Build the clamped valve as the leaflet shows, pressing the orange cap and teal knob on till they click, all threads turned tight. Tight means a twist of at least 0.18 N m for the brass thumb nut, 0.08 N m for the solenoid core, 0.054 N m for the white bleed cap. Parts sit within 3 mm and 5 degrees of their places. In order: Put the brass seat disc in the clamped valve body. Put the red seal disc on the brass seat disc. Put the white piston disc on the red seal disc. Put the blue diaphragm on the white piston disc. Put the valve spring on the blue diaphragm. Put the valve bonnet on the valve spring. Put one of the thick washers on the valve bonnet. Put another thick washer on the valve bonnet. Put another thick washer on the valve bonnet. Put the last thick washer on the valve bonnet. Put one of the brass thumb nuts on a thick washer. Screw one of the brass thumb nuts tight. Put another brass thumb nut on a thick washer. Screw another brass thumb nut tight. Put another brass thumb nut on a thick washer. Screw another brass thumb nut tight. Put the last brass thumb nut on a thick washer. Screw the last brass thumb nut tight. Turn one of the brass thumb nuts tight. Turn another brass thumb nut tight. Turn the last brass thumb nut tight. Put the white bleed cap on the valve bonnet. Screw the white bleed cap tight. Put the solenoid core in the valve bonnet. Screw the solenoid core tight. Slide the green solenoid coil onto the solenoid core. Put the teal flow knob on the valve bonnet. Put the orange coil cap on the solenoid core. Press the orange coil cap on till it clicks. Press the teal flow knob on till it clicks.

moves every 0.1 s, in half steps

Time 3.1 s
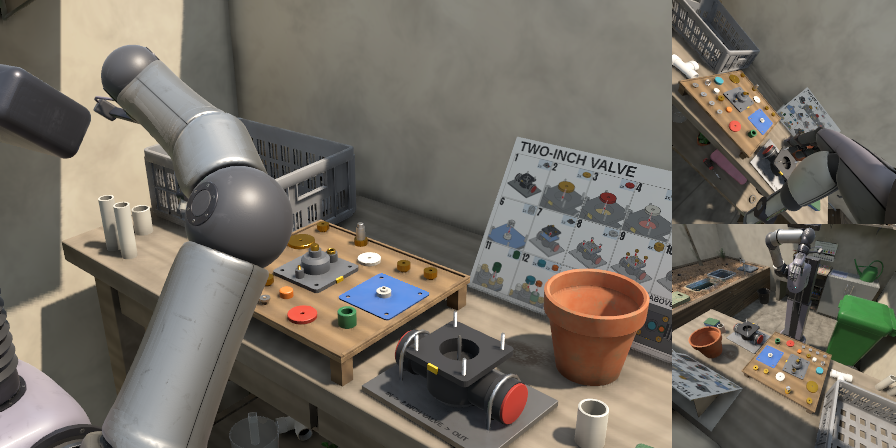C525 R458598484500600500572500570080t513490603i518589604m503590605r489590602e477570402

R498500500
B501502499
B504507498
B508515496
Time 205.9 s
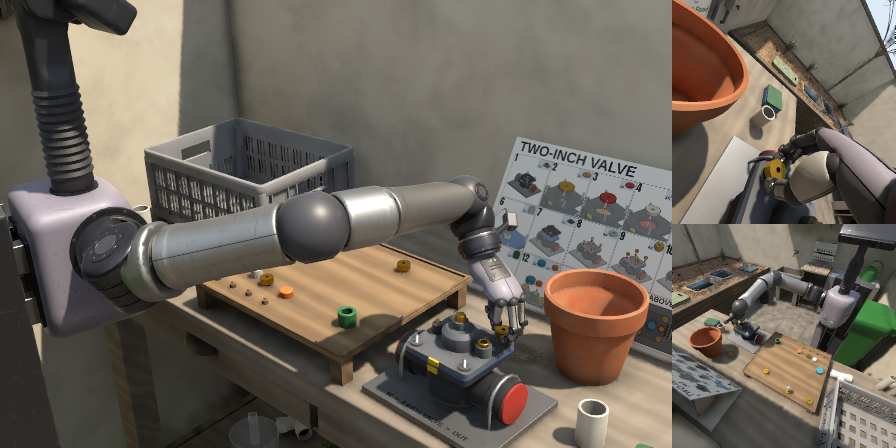C525 R556662497499600501540501409018t512523604i520554605m505554605r491536546e489605470

R498500504498634500500t502515496i499493498m500495498
R498500504500602500500t501505499i500498500m500498500
R498500504500556500500t501499500i500501500m500501500
R498500502500486500500t501498500i500502500m500502500
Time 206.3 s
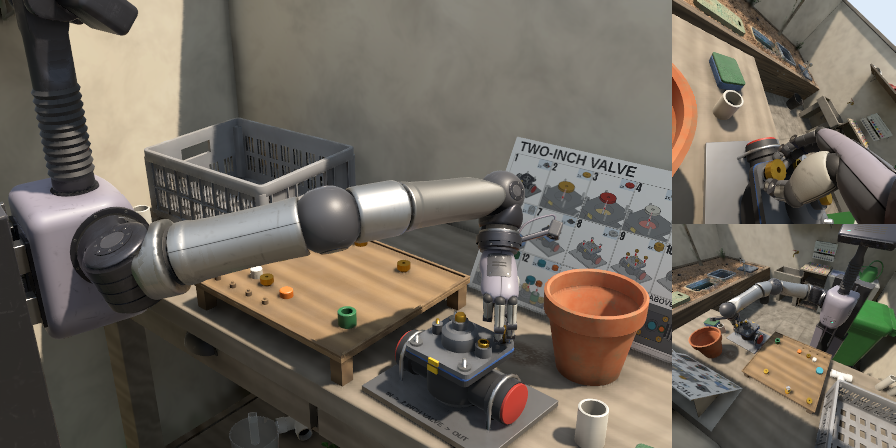C525 R556662498499600500481500402021t511522604i520556605m505555605r491536546e493610487

R498500502500426498500t501497500i500503500m500503500
R498498500502386498500i500503500m500502500e473466386
R494496500502366498500i500502500
R494496502502360500500m500501500r500499503
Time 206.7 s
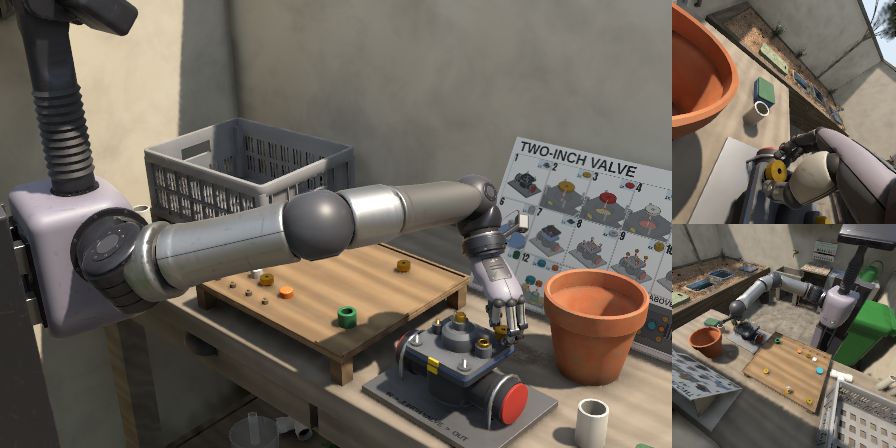C525 R556662497500600500536500407026t512519604i520558605m505558605r491536546e490605474

R494496504500358498500m500501500
R494498504500358498500
R494498504500358498500
R496498502500358498500t501500500m500501500r500499503
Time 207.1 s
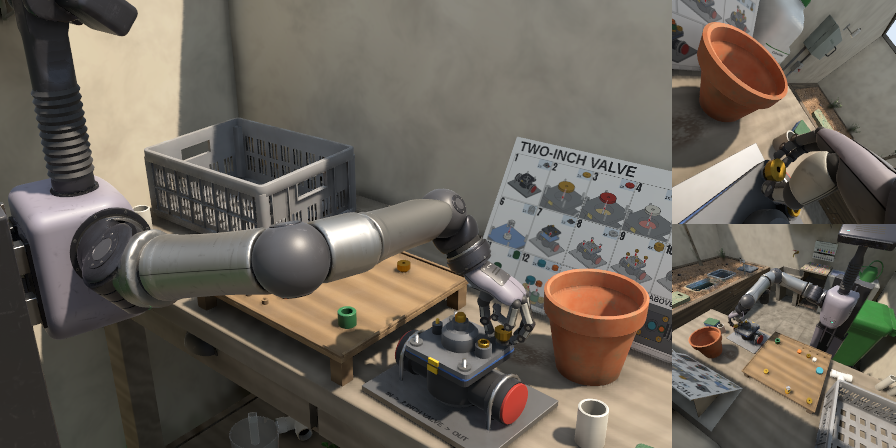C525 R556662497499600501590501457026t512519604i520559605m505559605r491535549e483607455

R496498502500362498500t501503500i500497500m501497500r501498506
R498498502500398498500t501505500i500496500m501495500
R500496502500446498500i500495500
R500496502500512498500t500504500i499501500m500500499
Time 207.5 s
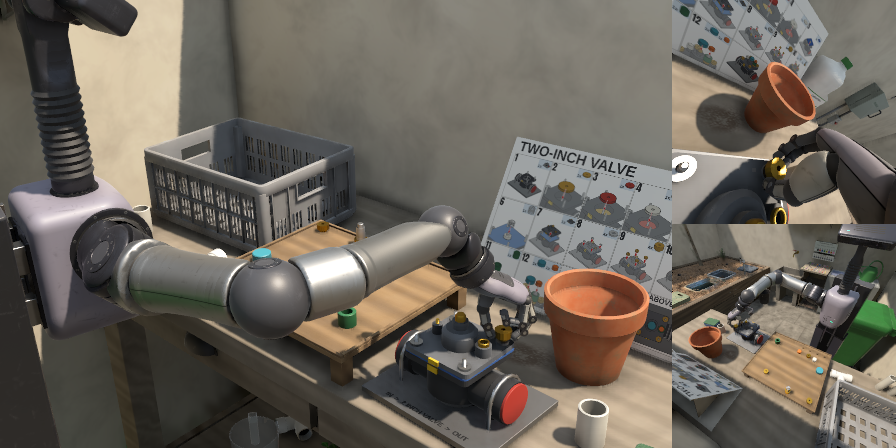C525 R556662497499600501600501507021t513522604i521556606m506556606r492533555e477613444

R498498504500568500500t500505499i499497499m500497499
R498498504498608500500t501513496i499494498m499494497r500500498e538464562
R498498502498630500500t503518494i499490497m499490496
R500498502498640500500r500500497
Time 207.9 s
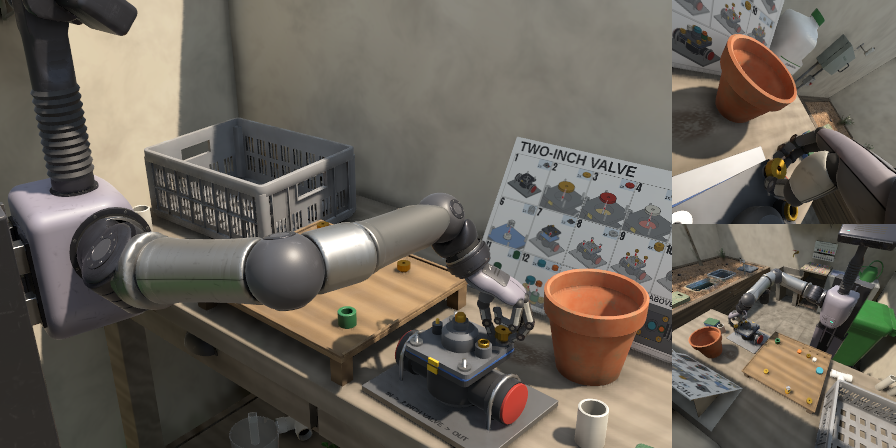C525 R555662497499600501589502455018t512524604i520556605m505555605r492534553e481609451

R500498502498642498500t503518494i498490497m500490497
R500496502498642498500m500491497r500500498
R500496502498642498500r500500498
R500498502498642500500i499491498m500492497r500500498
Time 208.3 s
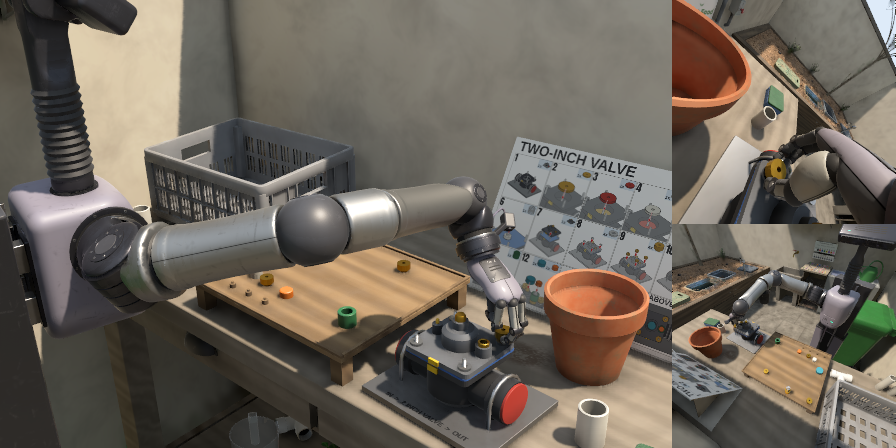C525 R556662497500600501534501406018t512523604i520554605m505554605r492534551e489605469

R500498502498638500500t502516495i499493498m500494498
R498498504500606500500t501506498i500498499m500498499r500500501
Rt501500500i500501500m500501500
R498498502500494500500t502498500i500502500m500501500
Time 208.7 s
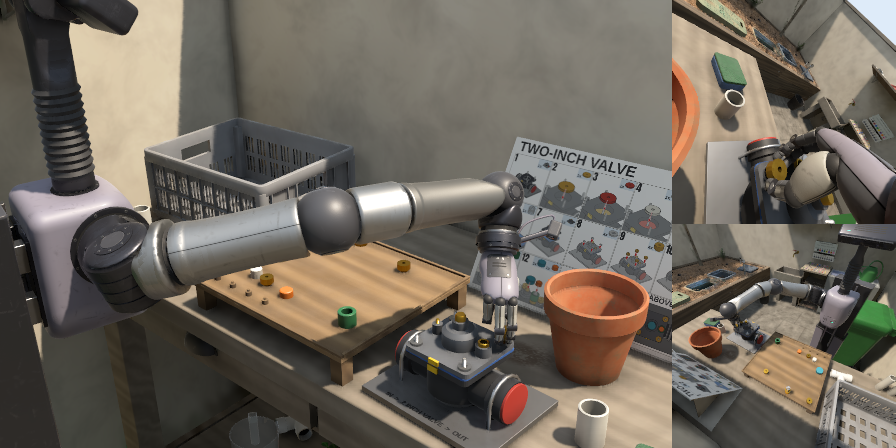C525 R556662498500600500481500402020t510523604i520556605m505556605r492534551e493610486

R498496500500434500500t502496500i499503500m500502500
R496496500500390498500
R496498500500368498500
R494498502502360500500m500502500r500500501
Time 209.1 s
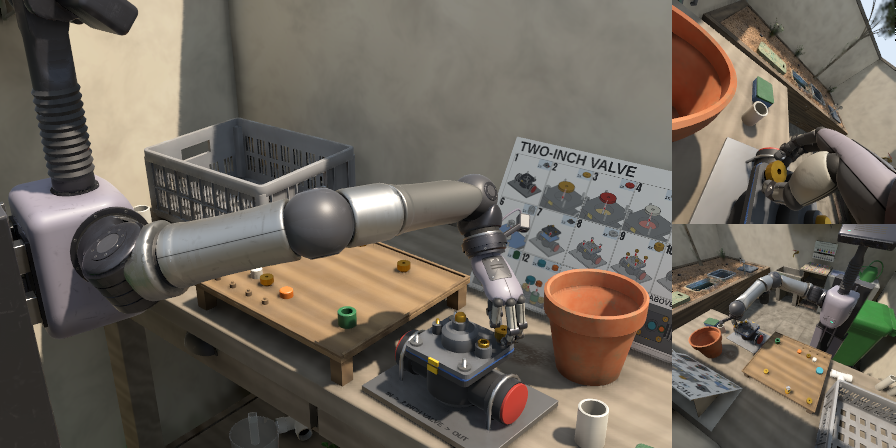C525 R556662497500600500534500406026t512519604i519558605m505558605r492534551e490605475

R494498504500358500500r500500502
R494498504500358500500r500500502
R494498504500358498500e447544379
R494498502500358498500r500500501
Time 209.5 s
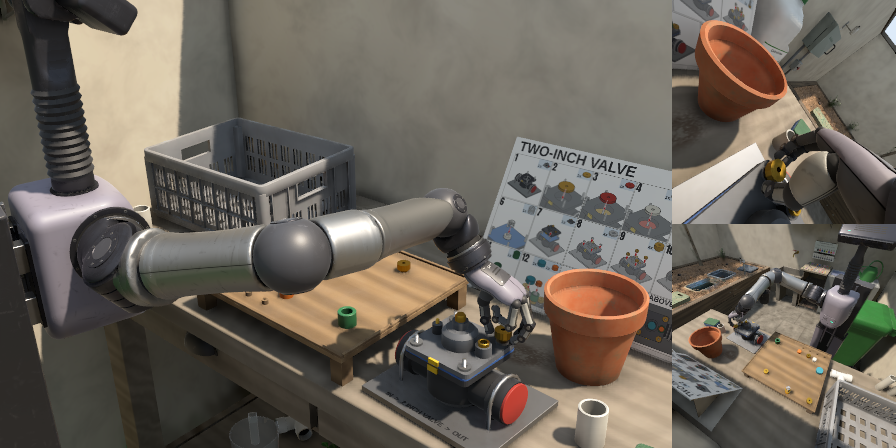C525 R556662497499600500590501456027t512519604i519558605m505559605r492534553e483606455

R496498502500360498500t501501501i501499501m500498500r500500502
R498496500500394496500t501504501i501497501m500495500
R498496502500440498500i500496500
R500496502500506498500t500505500i500495500m500496500
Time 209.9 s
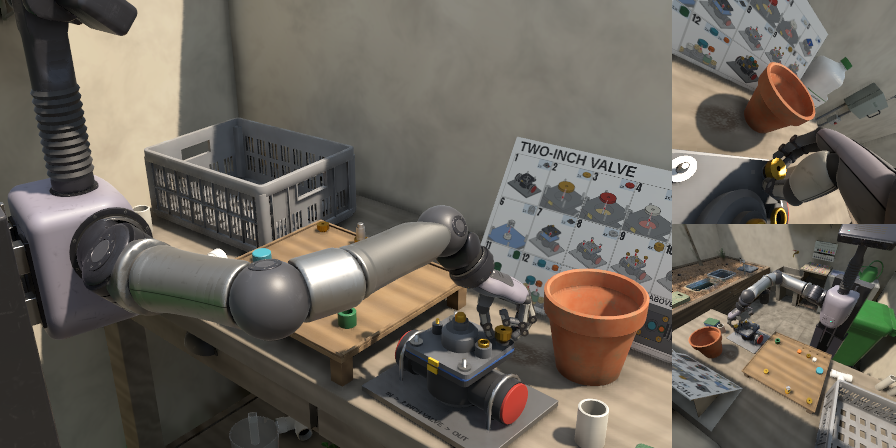C525 R556662497500600500600500507021t513522605i520557606m505556606r492534555e477614444

R498498504500564500500t500504499i499496499m500499499
R498498504500606500500t501511497i499493498m500495498r500501498
R498498502498628500500t502518494i498491497m500492496r500500497
R498498502498638500500t503518494i499490497m500490496
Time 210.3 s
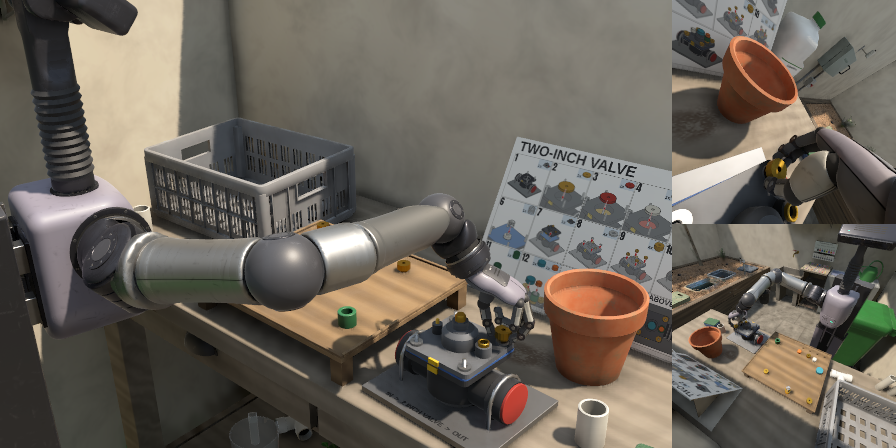C525 R556662498499600501590501457018t512524604i520555605m505555605r492534553e481609451

R498498502498642500500t503519494i498489497m500489496r500500498
R500498502498644500500r500500498
R500498502498642498500r500500498
R498498502498642500500m500491497r500500498
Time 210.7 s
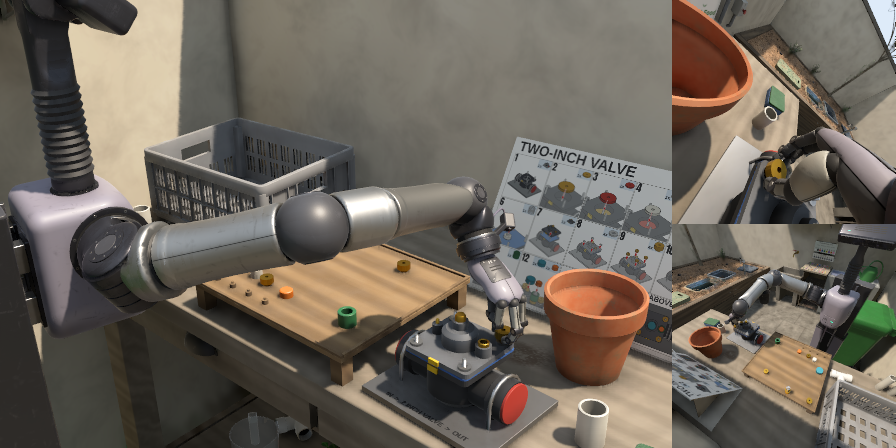C525 R556662497499600501535501406018t512523605i520554605m505554605r492534551e489604470

R498498502498640500500t503517495i499492498m500493498
R498498504498610500500t501507498i500497499m500497499
Rt500499500i500501500m500500499r500500501
R498498502500500498500t500498500i500502500m500501499
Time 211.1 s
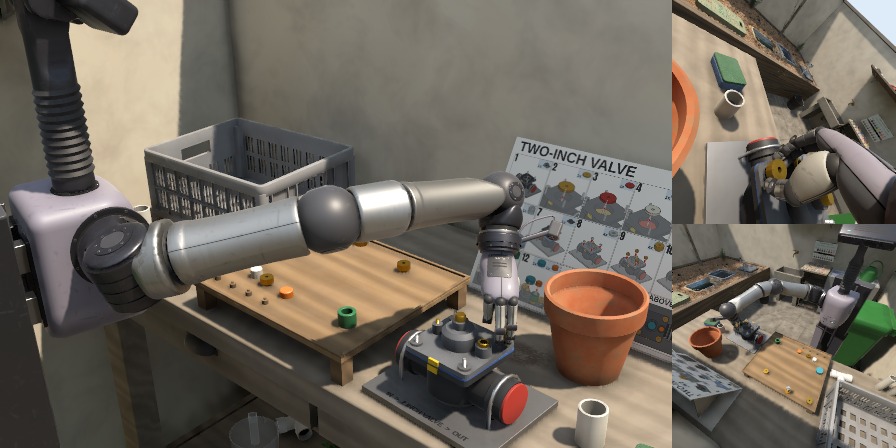C525 R556662498499600500481500402021t511522605i520556606m505556605r492534550e493610487

R496498500500438498500t501497500i499503500m500502500
R496498500500392498500t501496500i500503500m500503500e474464392
R494498500500368500500i500503500
R494496502502360500500
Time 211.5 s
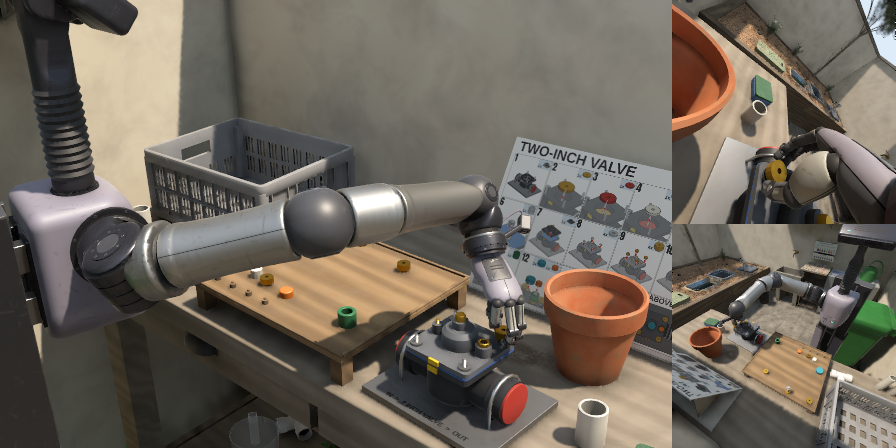C525 R556663497500600500533500406028t512519605i520559606m505559605r492534551e490605475

R496496504502358500500r500500502
R496498504500358498500r500500503
R496498504500358498500r500500503
R494498504500358498500t501501500r500500503
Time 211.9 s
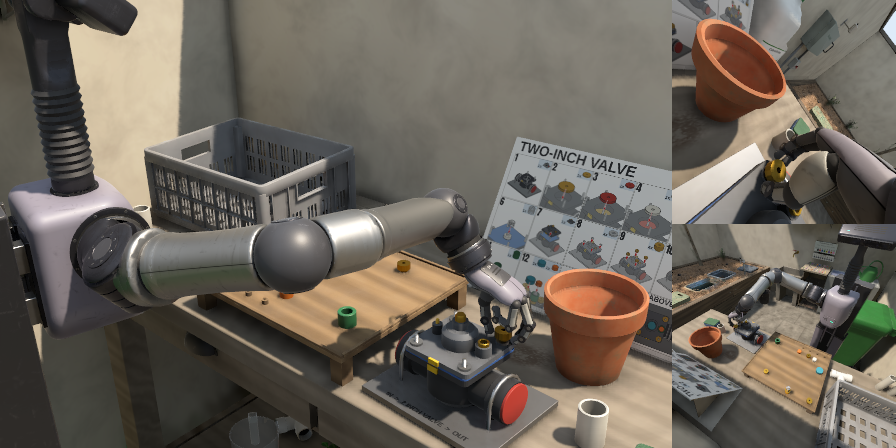C525 R556662497499600501589501454028t512518605i520560606m505559605r492534554e483606456

R496498502500360498500
R496496502500388496500
R498496500500430496500
hold
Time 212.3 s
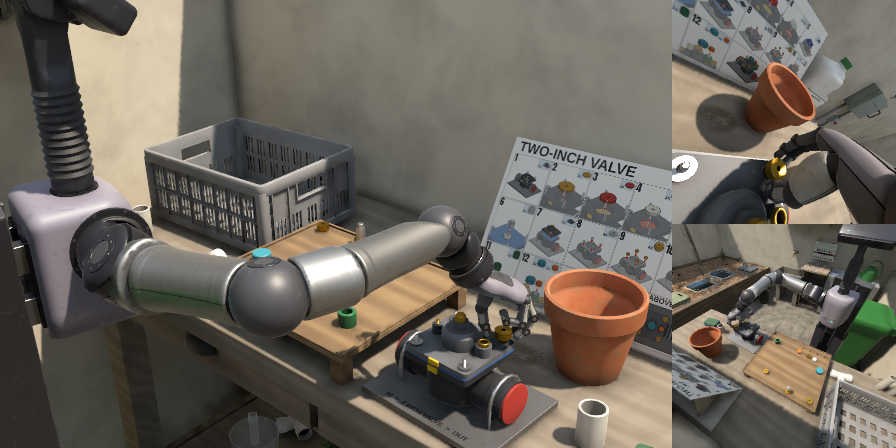C525 R555662497500600501600500509028t513519605i520560606m505559605r492534555e477613444

hold
R500498502500496500500
hold
hold
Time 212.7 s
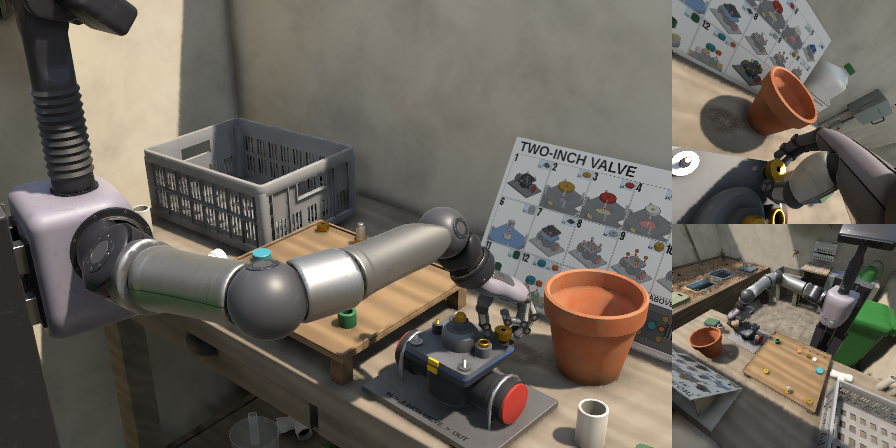C525 R556662497500600501599500512028t513519605i520560606m505559605r492534555e476614443

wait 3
R498500502500502500500t500505500i500494500m500495500
R498500502500510500500
R498500502498544502500t500505500m500495500
R498500502498582502500t500504499i500497499m500499499e528474542
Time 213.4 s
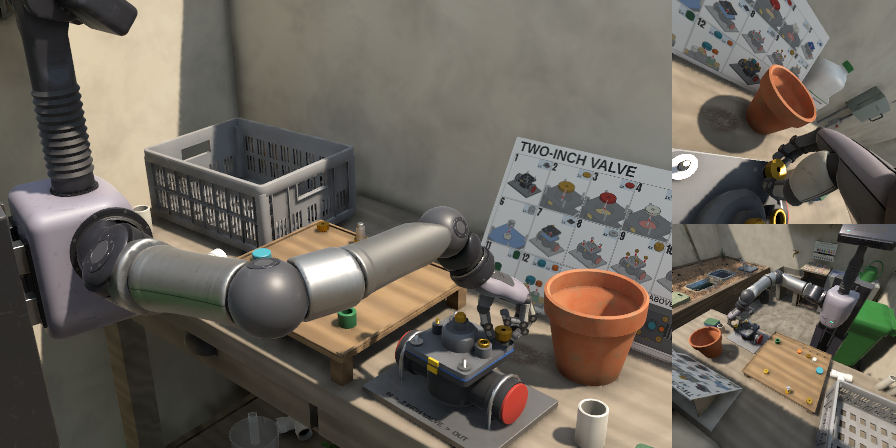C525 R556662497500600501600500509021t513522605i520556606m505556605r492534555e477613444

R498500502498614502500t501511497i499494498m500496498r500500498
R498498502498632500500t502518494i498490496m500492496
R498498502498640498500t503518494m499491497r500500497
R498496502498642498500t503519494i498489497m499491497
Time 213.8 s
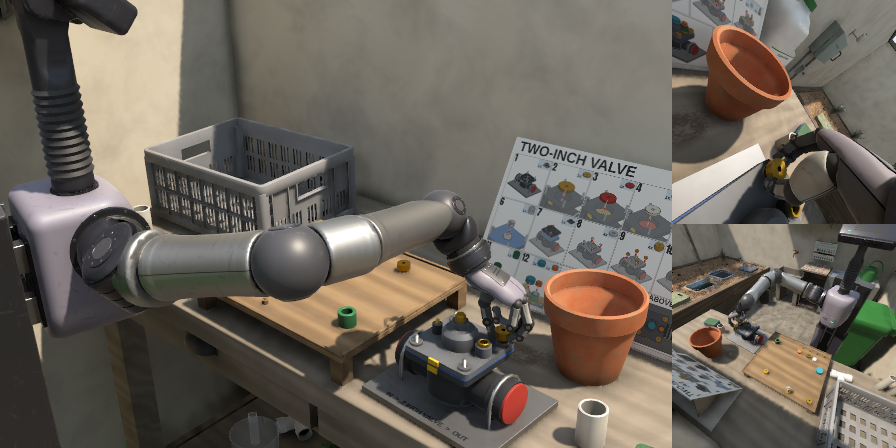C525 R556663498498600500589502453018t512524604i520555605m506555605r492534554e484607456

R498496502498642498500r500500498
R498496502498642498500r500500498
R498498502498642498500r500500498
R498498502498636500500t502515496i499493498m500494498
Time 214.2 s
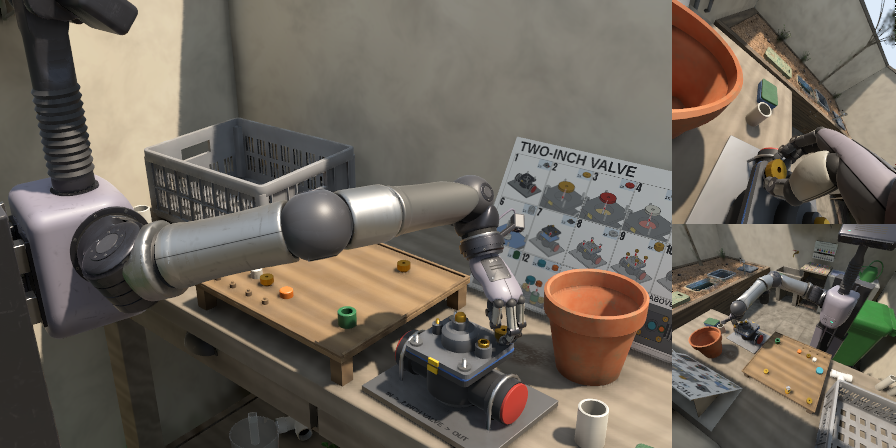C525 R556662498499600500523501403018t512524604i520554605m505554605r492534551e490605475

R498498502500602500500t501505499i500498499m500498499r500500501
R498498502500556500500t500499500i500501500m500501500
R496496502500486498500t501498500i500502500m500502500
R496496500500426498500t501497500i500503500m500503500
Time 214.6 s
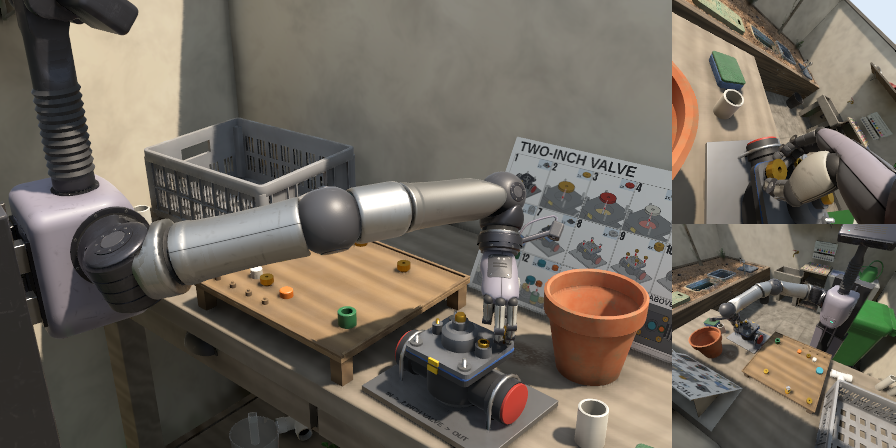C525 R556663498499600500483500401021t512522605i520556605m505557605r492534552e493610487

R496496500500386498500t501497500i500503500
R494498500500366500500
R494498502500360500500
R494498504500358500500
